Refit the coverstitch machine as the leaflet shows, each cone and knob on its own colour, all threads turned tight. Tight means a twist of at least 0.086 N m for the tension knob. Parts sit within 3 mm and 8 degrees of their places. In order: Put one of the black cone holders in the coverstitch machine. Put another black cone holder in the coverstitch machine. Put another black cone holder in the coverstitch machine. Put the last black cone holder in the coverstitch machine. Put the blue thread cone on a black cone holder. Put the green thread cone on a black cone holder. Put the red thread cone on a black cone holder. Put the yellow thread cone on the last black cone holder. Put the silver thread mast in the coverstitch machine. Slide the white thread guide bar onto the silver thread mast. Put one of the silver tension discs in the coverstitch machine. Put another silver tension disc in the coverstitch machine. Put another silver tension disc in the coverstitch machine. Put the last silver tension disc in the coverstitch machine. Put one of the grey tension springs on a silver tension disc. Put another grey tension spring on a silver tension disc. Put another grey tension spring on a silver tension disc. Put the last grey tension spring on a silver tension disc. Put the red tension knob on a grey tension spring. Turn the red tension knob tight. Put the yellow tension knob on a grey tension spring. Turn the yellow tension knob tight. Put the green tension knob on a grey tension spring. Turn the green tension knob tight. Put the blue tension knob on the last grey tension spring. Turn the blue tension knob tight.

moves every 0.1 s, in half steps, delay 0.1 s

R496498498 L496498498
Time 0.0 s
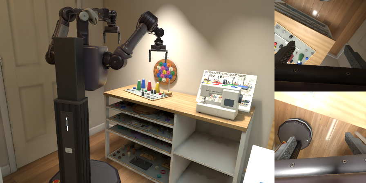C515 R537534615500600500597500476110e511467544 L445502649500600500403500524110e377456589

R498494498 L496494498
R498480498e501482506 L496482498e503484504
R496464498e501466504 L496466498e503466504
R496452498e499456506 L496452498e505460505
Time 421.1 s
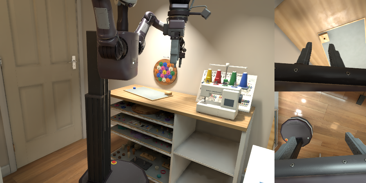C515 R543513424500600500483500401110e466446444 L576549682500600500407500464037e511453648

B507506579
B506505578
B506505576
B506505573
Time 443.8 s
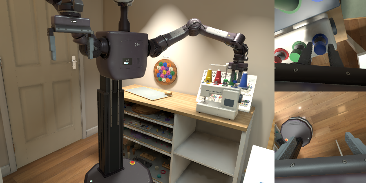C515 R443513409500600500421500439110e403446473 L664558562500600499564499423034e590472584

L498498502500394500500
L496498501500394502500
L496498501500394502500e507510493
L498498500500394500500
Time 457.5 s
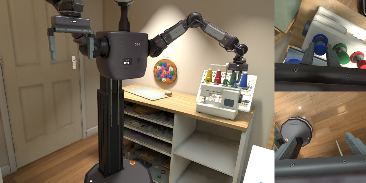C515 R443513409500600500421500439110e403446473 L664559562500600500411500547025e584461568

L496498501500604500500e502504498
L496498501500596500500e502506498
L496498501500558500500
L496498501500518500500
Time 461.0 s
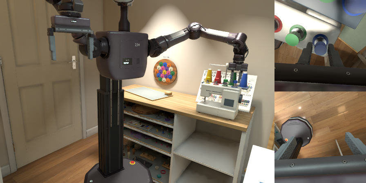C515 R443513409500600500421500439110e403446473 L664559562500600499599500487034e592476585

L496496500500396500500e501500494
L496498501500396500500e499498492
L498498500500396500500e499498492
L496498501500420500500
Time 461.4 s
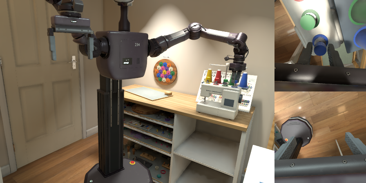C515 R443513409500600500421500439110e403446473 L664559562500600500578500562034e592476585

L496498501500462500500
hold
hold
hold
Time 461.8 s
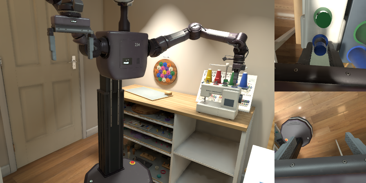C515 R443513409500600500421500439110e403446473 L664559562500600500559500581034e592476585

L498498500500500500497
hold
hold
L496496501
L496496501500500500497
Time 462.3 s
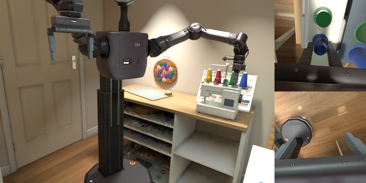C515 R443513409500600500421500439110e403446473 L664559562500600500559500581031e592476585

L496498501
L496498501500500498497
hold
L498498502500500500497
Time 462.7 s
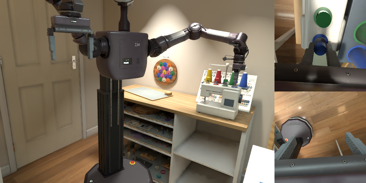C515 R443513409500600500421500439110e403446473 L664559562500600500559500581025e592476585

hold
L498498502500524500500
L498498502500568500500
L498498502500596500500
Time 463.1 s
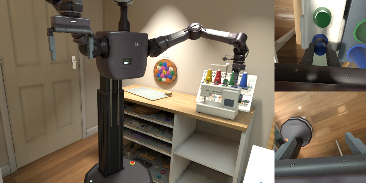C515 R443513409500600500421500439110e403446473 L664559562500600500570500571025e592475584

L498498500500604500500
L498498500500604500500
L498498500500604500500
L498498500500604500500
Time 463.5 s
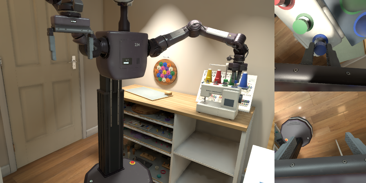C515 R443513409500600500421500439110e403446473 L664559562500600500600500500025e590471582

L498498500500604498500
L498498500500604498500
L496498500500604500500
L496498500500604500500
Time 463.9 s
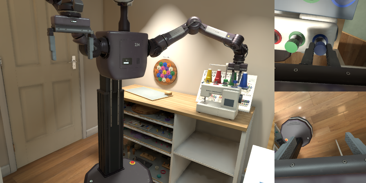C515 R443513409500600500421500439110e403446473 L664559562500600500562500421025e588467579

L496498500500604500500
L496498500500602500500
L496498500500602500500
L496498500500604498500
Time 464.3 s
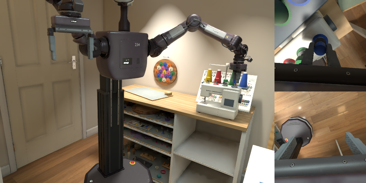C515 R443513409500600500421500439110e403446473 L664559562500600500496500400025e586463576

L496498500500604498500
L496498500500604500500
L496498501500604500500
L496498501500604500500
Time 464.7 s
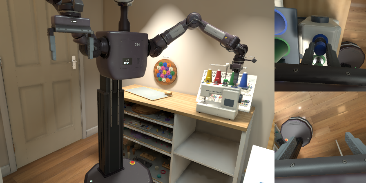C515 R443513409500600500421500439110e403446473 L664559562500600500425500434025e584461571

L496498501500604500500
L496498501500604498500
L496498501500602498500e501504488
L496498501502602500500e502504496
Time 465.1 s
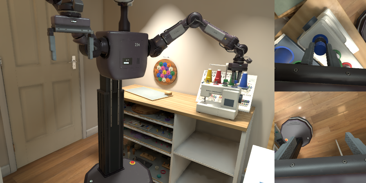C515 R443513409500600500421500439110e403446473 L664559562500600499400500508025e584461568

L496498501500604500500e504504499
L496498500500606500508e502504498
L496498501500606500500e502506498
L496498501500582500500
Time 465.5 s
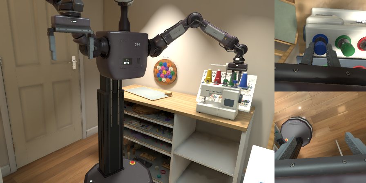C515 R443513409500600500421500439110e403446473 L664559562500600499444500583026e584461568

L498498502500538500500
hold
hold
L498498502500500498500
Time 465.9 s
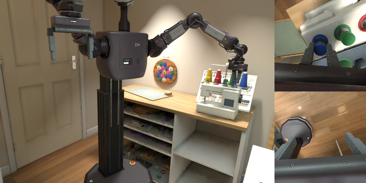C515 R443513409500600500421500439110e403446473 L664559562500600500458500591026e584462567

hold
hold
L498498502500500500515
hold
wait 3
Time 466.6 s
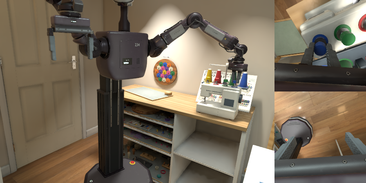C515 R443513409500600500421500439110e403446473 L664559562500600500458500591028e584462567

hold
L498496500e501500506
L494480497e497492512
L491462493e488484513
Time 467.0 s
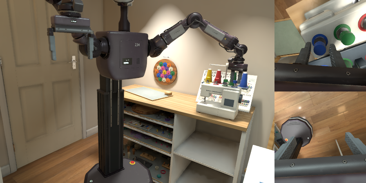C515 R443513409500600500421500439110e403446473 L664558562500600500458500591041e583460569

L481446477e482476518
L469436462e479474522
L463440457e482478518
L465452461e489486509
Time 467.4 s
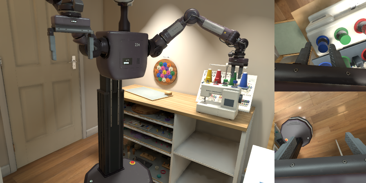C515 R443513409500600500421500439110e403446473 L659547556500600499459501591041e578454574

L475468473e494494501
L484480484e498500498
L493490493e502502496
hold
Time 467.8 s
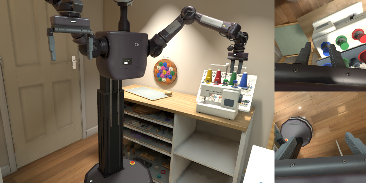C515 R443513409500600500421500439110e403446473 L655540550500600500459500591041e577453575

L498498502
hold
hold
hold
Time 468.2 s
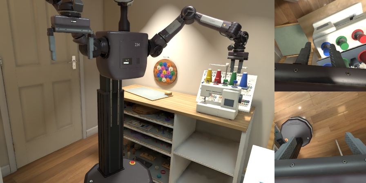C515 R443513409500600500421500439110e403446473 L655540550500600500459500591041e577453575

hold
hold
hold
hold
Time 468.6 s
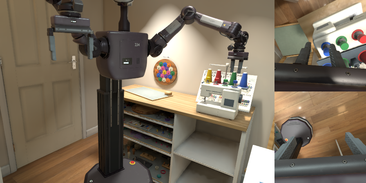C515 R443513409500600500421500439110e403446473 L655540550500600500459500591041e577453575

done
